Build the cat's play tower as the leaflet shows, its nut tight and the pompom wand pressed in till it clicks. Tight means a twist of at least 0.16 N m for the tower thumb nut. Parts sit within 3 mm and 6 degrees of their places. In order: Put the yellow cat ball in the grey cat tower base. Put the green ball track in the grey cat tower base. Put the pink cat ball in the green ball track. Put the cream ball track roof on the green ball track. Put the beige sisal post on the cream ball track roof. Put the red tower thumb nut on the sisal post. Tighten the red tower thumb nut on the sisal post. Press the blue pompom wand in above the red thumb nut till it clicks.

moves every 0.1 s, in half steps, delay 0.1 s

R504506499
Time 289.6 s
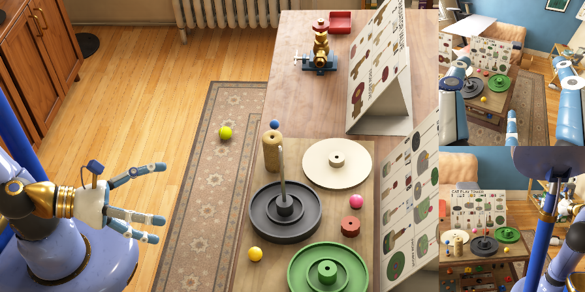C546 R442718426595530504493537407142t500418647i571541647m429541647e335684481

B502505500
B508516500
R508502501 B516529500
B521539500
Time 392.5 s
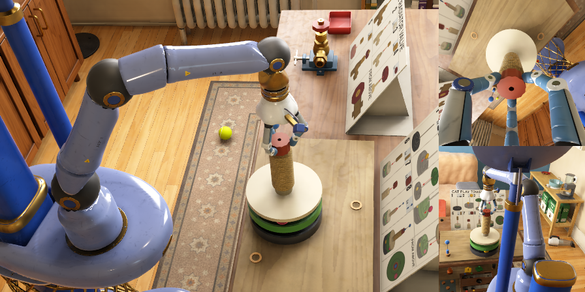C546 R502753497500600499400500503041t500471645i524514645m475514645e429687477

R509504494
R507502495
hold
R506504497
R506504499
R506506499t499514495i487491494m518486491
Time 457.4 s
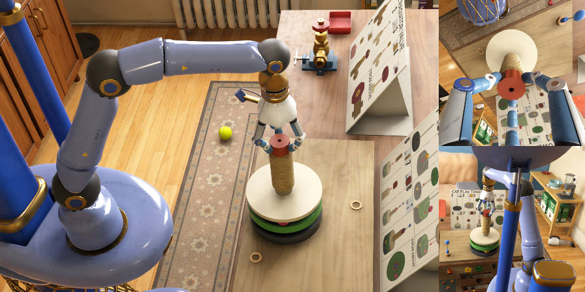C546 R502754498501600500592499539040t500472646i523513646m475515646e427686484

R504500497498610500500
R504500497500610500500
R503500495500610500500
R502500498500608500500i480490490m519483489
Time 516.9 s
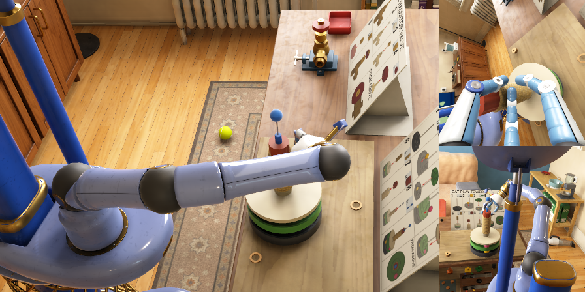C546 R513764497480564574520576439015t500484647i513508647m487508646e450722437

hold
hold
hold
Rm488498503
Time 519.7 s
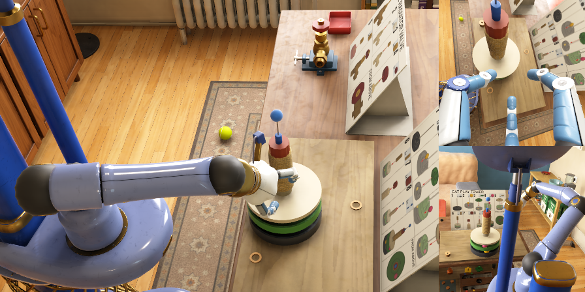C546 R496756464535579550572512431060t500462647i533519647m467519646e399698423

R461530474472488486500
R461536474470488489500
R466538477472488492500
R473538480477488494500
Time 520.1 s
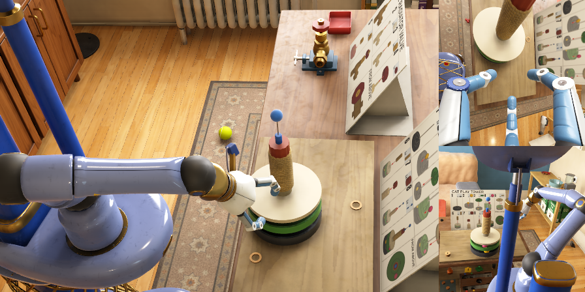C546 R487762458542584535577488438060t500462647i533519647m467519646e387693427

R481532483483490497500
R488524486488494498500
R497514492
R502508498498498500500
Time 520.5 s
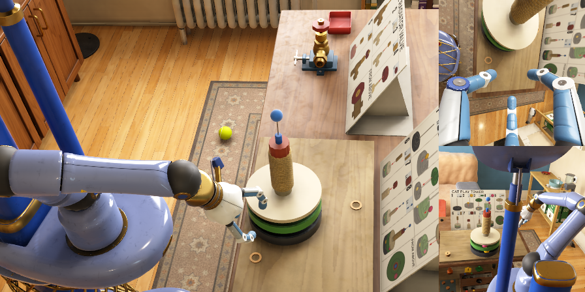C546 R482768455543586527581477446060t500462647i533519647m467519646e382691430

hold
hold
hold
B497495500
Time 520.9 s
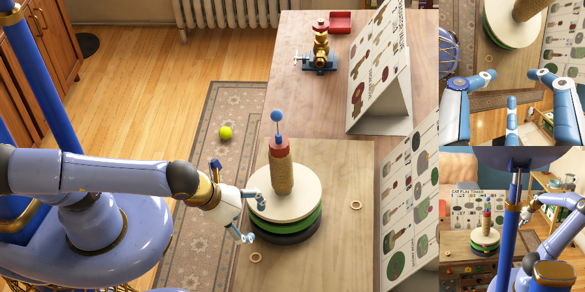C546 R481769455543587525581475447060t500462647i533519647m467519646e382691430

B493487500
R503502495 B489478500
B486472500
B483468500
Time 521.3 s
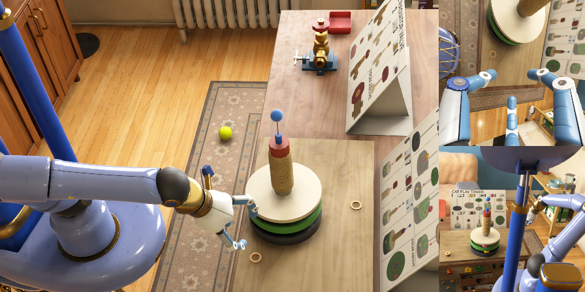C546 R476769451543587525581475447060t500462647i533519647m467519646e377691426

B482466499
B483468499
B486473500
B490479500
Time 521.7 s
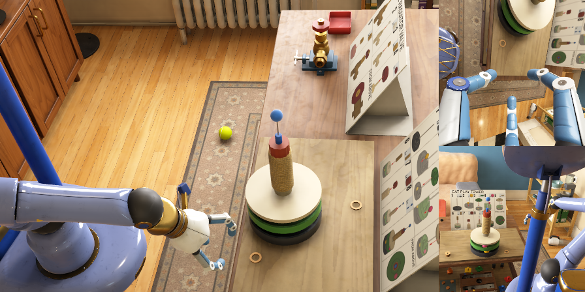C546 R463769438543587525581475447060t500462647i533519647m467519646e365691416

B494488500
hold
hold
hold
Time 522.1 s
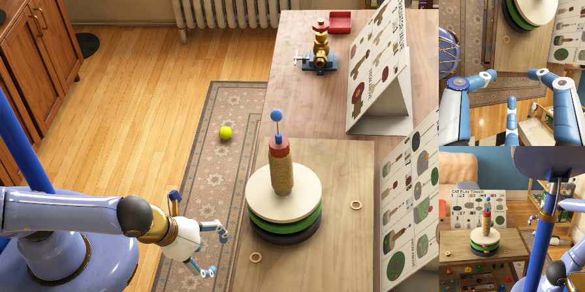C546 R460769435543587525581475447060t500462647i533519647m467519646e361691411

hold
hold
hold
R506506513494494499500
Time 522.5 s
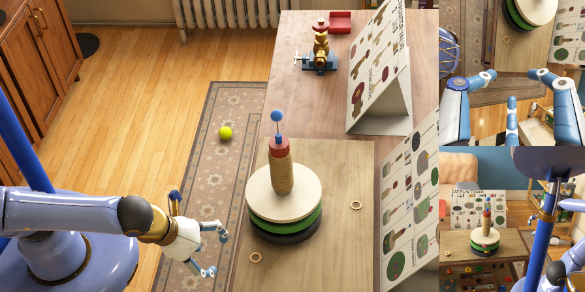C546 R460769435543587525581475447060t500462647i533519647m467519646e361691411

R507508531488486498500
R508512547483480497500
R508512553481476495500
R509512557479474495500e479482534
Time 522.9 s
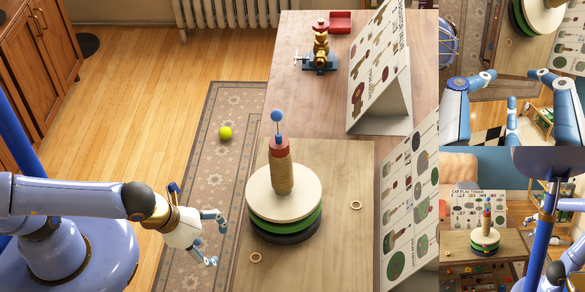C546 R460770443542588521586468460060t500462647i533519647m467519646e363688416

R508514562479474495500
R508514564479472497500
R508514564480472499500
R508516564480472499500
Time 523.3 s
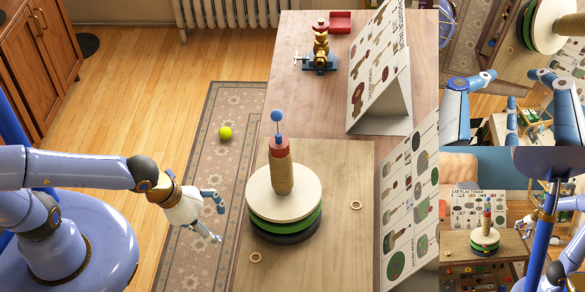C546 R460771456542590514590460484060t500462647i533519647m467519646e367684425

R510516563480472499500
R510516565480470501500e502488536
R511518567480470503500e504488538
R512518565480470503500e505490544
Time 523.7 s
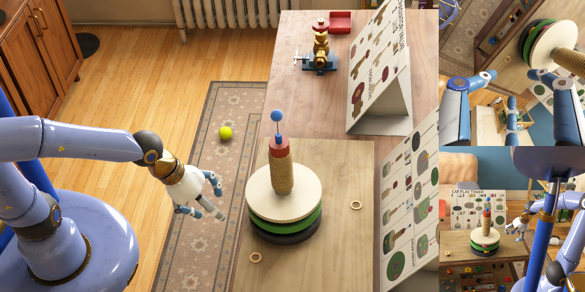C546 R460773470541591507591459511060t500462647i533519647m467519646e372679437

R512520565480470503500
R515522567481470505500e498490573
R515520567479470507500e494492588
R517520566479470507500e496500576
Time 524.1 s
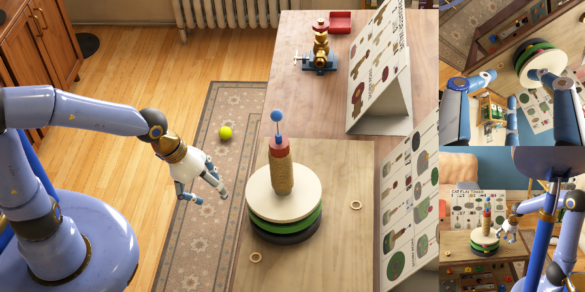C546 R459774484539592501586464537060t500462647i533519647m467519646e375677455

R520522564481472507500e496504563
R525520557482472503500e493508556
R528520548479472497500e486508551
R531524540476474492500e482510551
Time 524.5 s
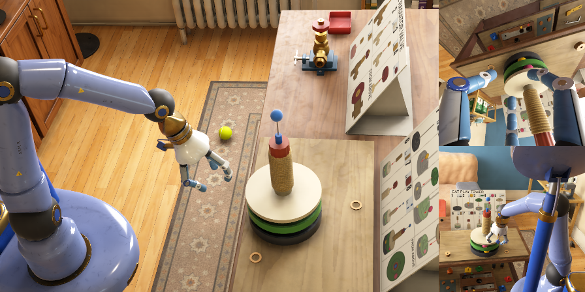C546 R461777497537593494576473559060t500462647i533519647m467519646e376679478

R534526535476476488500e478514554
R536526533474478488500e475520559
R533524529472478490500e472524563
R531526528470480493500
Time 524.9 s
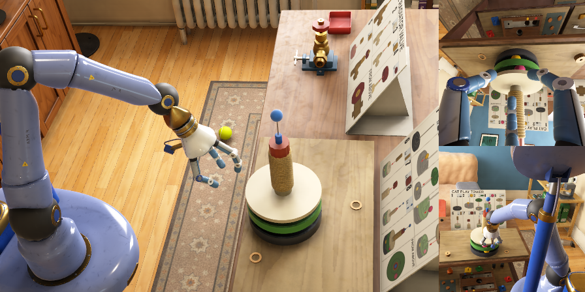C546 R466782503546587484562482576060t500462647i533519647m467519646e377683493

R529524528471482495500
R529524528469482497500
R529526528467482497500
R528526526467486499500
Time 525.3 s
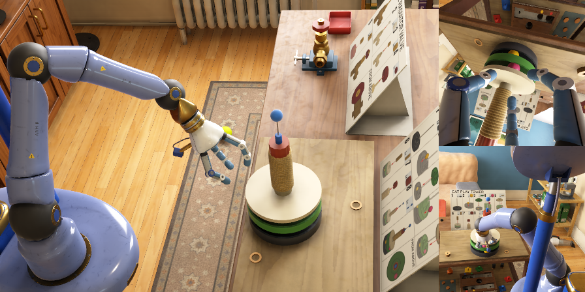C546 R472786509552581471550498586060t500462647i533519647m467519646e379692508

R526524526468486503500
R526524524468488505500
R528524522468490505500
R532524513472492504500
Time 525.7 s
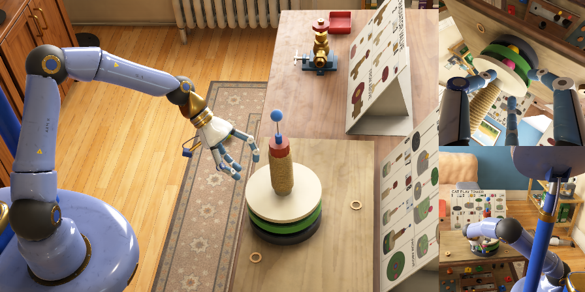C546 R477791514554573457542521588060t500462647i533519647m467519646e382703520

R535522505477494506500
R536516494485498504500
R533512491490500502500
R521508493
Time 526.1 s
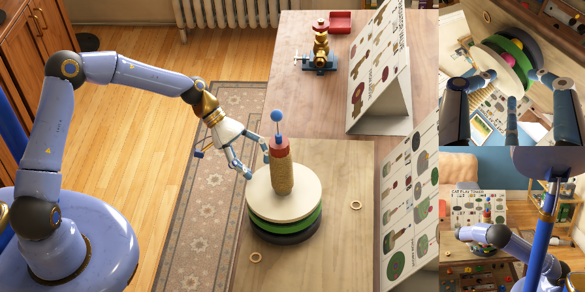C546 R484794514553567448538536585060t500462647i533519647m467519646e388713526

hold
R504502499500500500500
hold
hold
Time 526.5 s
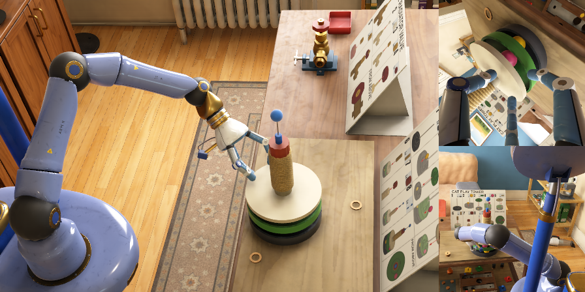C546 R486794514553566447538537585060t500462647i533519647m467519646e390714526

R502504500
hold
R502504502
R500504502
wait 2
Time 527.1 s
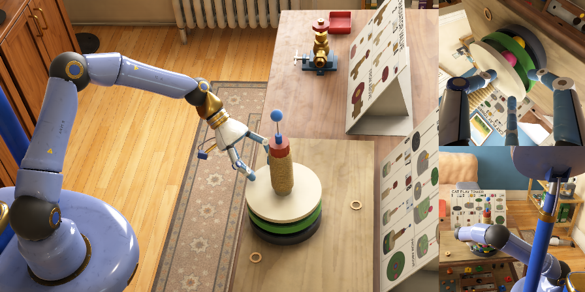C546 R485794514553566447538537585060t500462647i533519647m467519646e390714526

hold
R504502499
R505500495498502498500
R507500493495502495500
R507502493493500495500
R507502493495498497500
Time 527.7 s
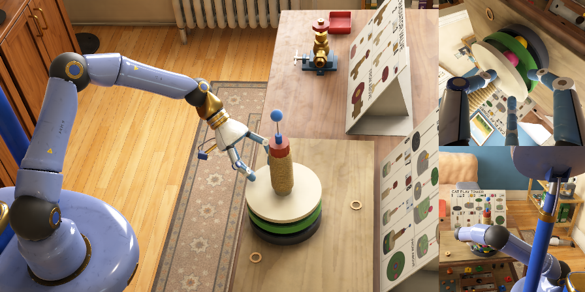C546 R486794513553565445540538584060t500462647i533519647m467519646e390715527

R509502493
R511502490
R511504490
R511504492
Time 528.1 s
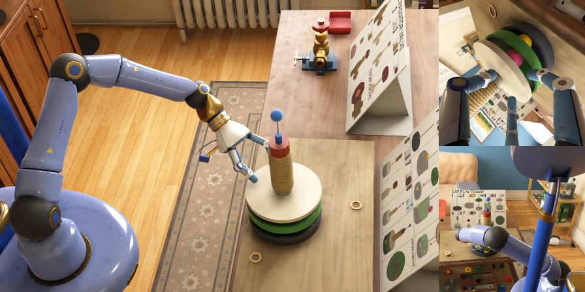C546 R487794511555563445540539583060t500462647i533519647m467519646e390716528

R511502492
R511502492
R511502492
R511504492
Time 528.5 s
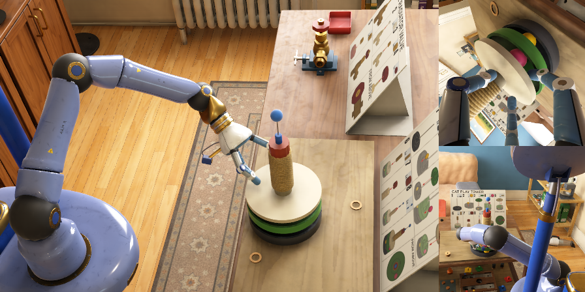C546 R489794509555563445540539583060t500462647i533519647m467519646e391716527

R511504492
R511504492
R509502494
R508502497
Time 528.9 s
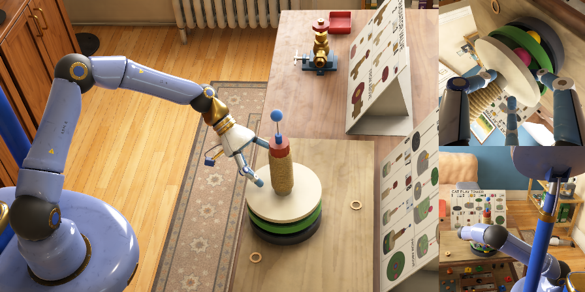C546 R491794508555563445540539583060t500462647i533519647m467519646e393716527

hold
hold
hold
R502504500500498500500
R500504498500494500500
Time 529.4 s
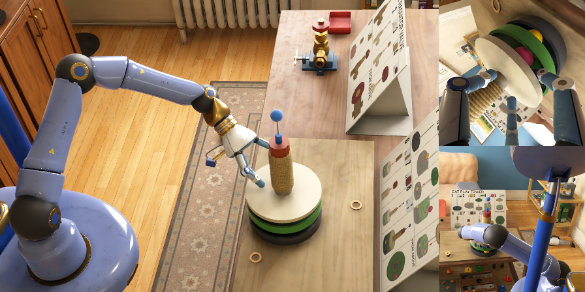C546 R491794507555563445540539583060t500462647i533519647m467519646e393716527

R499502496500492500500
R499502496500492500500
R500502498500492500500
R500502498500492500500
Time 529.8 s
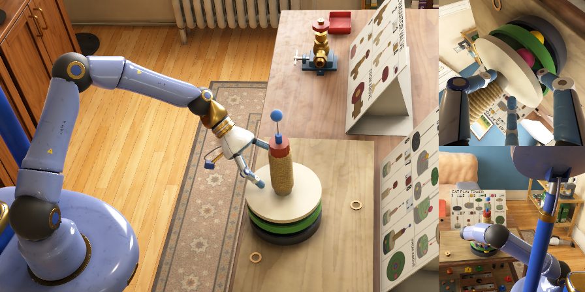C546 R491794506558563447535539585060t500462647i533519647m467519646e391715526

R499504496500492500500
R501504496500492500500
R499502496500490502500
R499502496500488500500
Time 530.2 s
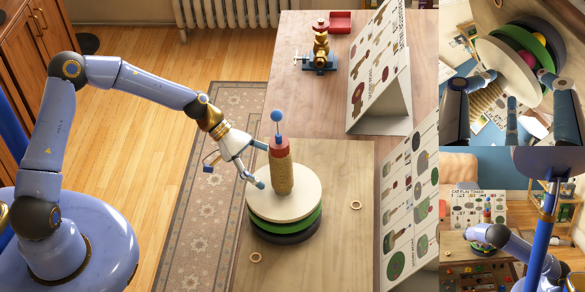C546 R490794506561562451530539587060t500462647i533519647m467519646e389713526

R499502494500488500500
R499502494500488500500
R499502492500486500500
R499502492500484500500
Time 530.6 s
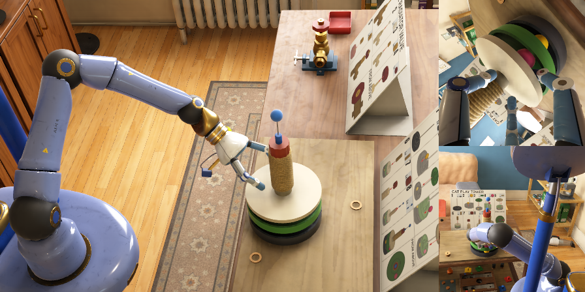C546 R489794505565563457522539590060t500462647i533519647m467519646e387711525

R499504492498482500500
R499504492498482500500
R498502490500484500500
R498502490500484500500
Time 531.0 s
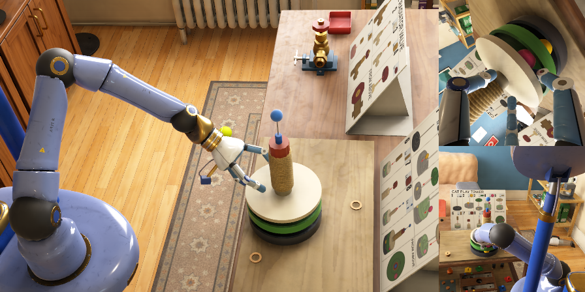C546 R489794503570562465510539591060t500462647i533519647m467519646e384709525

R500504490500482500500
R501504492500482502500
R501502492500484502500
R500502490500484500500
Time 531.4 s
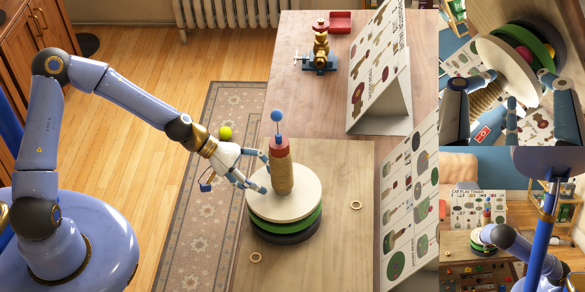C546 R488794502574563475498539592060t500462647i533519647m467519646e382708524

R501504492500482500500
R501502492500482500500
R502502489500484500500
R503504491500486500500
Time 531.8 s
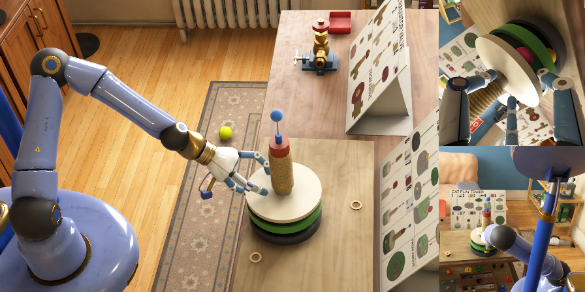C546 R487794500576563485486539591060t500462647i533519647m467519646e381709525

R503504491500486500500
R503502491500484500500
R502502489498486500500
R503504491500486500500
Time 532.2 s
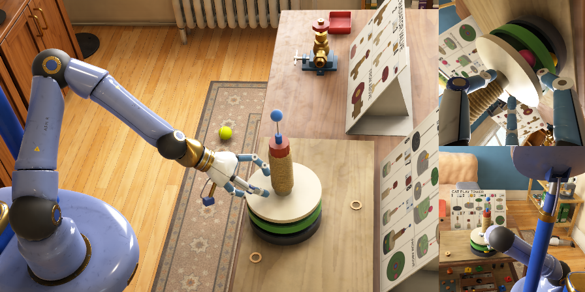C546 R487794499578563492477539589060t500462647i533519647m467519646e381711526

R505504493500486500500
R505504493500488500500
R503502493500488500500
R503502491500488500500
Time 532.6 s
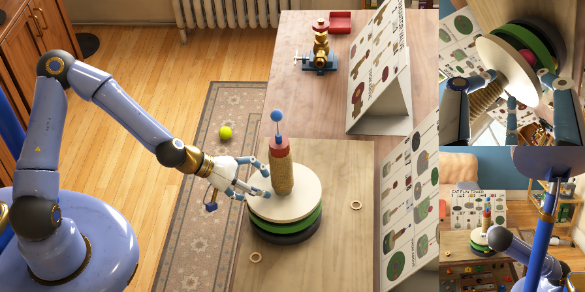C546 R487794497578563501467539586060t500462647i533519647m467519646e383712527

R503504493500492500500
R504504497500496500500
hold
hold
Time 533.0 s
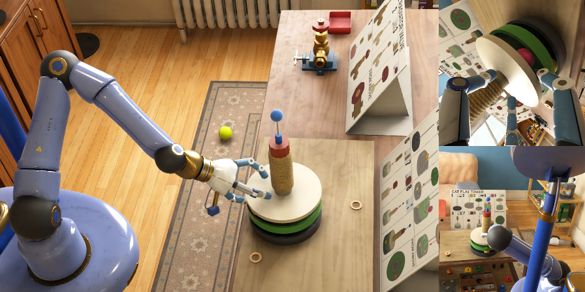C546 R487794496578563506462539584060t500462647i533519647m467519646e385713527

hold
hold
hold
R506504499
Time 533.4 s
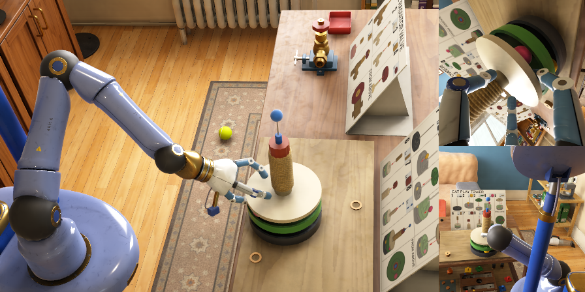C546 R487794496578563506462539584060t500462647i533519647m467519646e385713527

R508504499
hold
hold
hold
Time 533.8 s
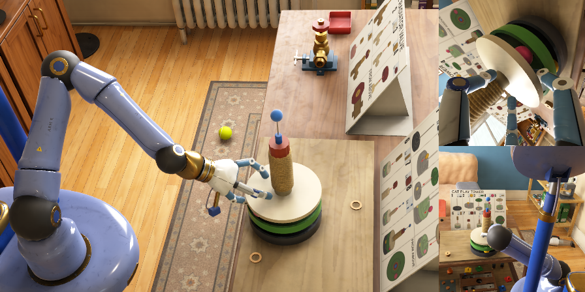C546 R487794496578563506462539584060t500462647i533519647m467519646e386713527

R502502500500498500500
R501504496500492500500
R503504493500488500500
R505504493500488500500
R505504493500490500500
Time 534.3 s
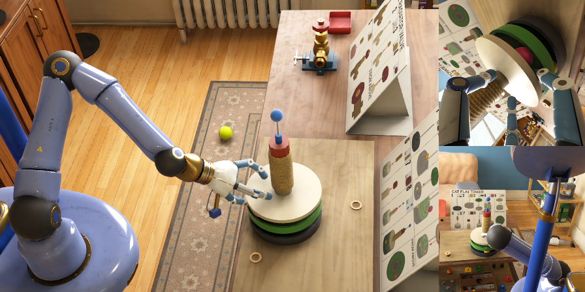C546 R487794496577562510458539582060t500462647i533519647m467519646e387713526

R503504493500490500500
R505504493500492500500
R505502493500492500500
R505502495500490500500
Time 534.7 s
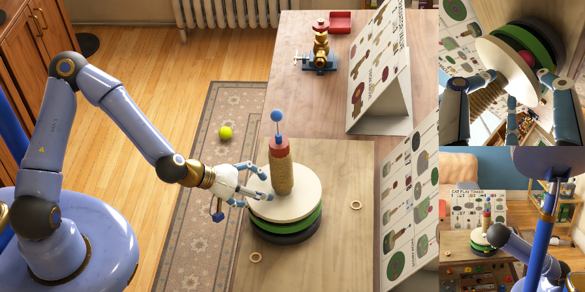C546 R487794494577562515452539579060t500462647i533519647m467519646e391713525

R505504493500490500500
R505504493500488500500
R507502493500486502500
R507502491500486502500
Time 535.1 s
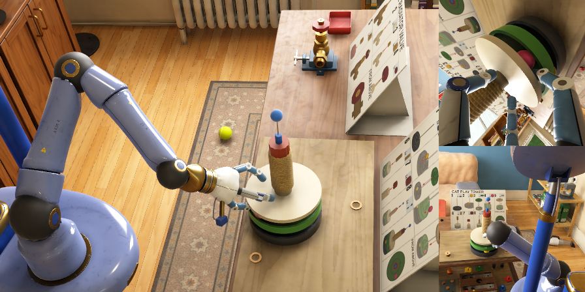C546 R487794493575562521446539575060t500462647i533519647m467519646e394713524

R506504489500484500500
R507504491500484500500
R509504491500484500500
R509504491500484500500
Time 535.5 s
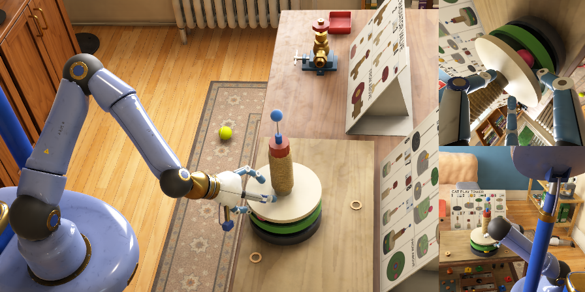C546 R488794492572563530438539568060t500462647i533519647m467519646e400713520

R509504491500484500500
R507502491500484500500
R507502491500484500500
R509502493500484500500
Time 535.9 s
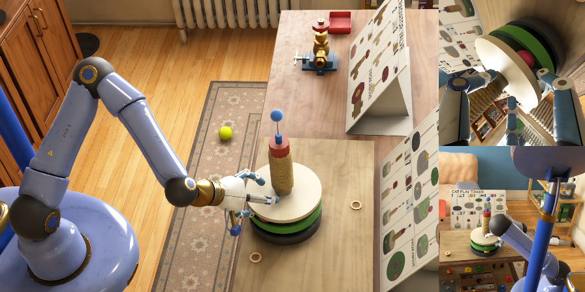C546 R489794490568562538430539560060t500462647i533519647m467519646e407713517

R509504493500486500500
R507504493500486502500
R507502493500486502500
R507502491500488500500
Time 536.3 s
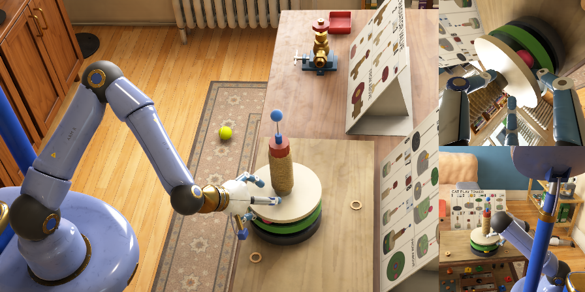C546 R489794489563563545424539552060t500462647i533519647m467519646e412714513

R509504493500488500500
R509504494500488500500
R507504493500488500500
R507502495500488500500
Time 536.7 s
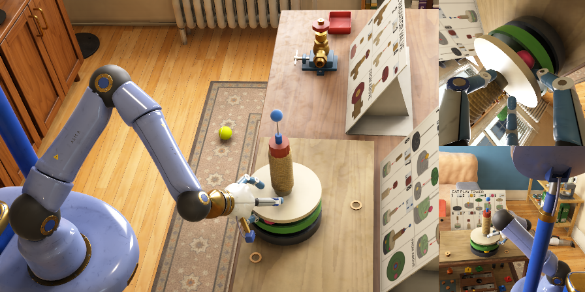C546 R490794488559563551420539545060t500462647i533519647m467519646e417715509

R509502494500490500500
R507504495500490500500
R507504495500492500500
R507502495500492500500e483488507
